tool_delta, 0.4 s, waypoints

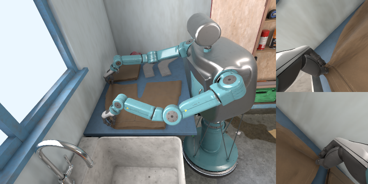R -365 741 1130, -3 100 0, -100 -3 6, 0, tips 17 35 125, 21 48 125, 4 47 125. L -301 749 688, -3 100 0, 99 3 -13, 1, tips 16 -32 125, 21 -48 125, 3 -48 126. Base. Camera 1634, -11 61 79, 99 17 0

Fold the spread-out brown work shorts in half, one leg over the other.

R501491465493500501500t504540479i496474485m501488492 L499508477505500500499t505454477i496526485m503514492 B500500500
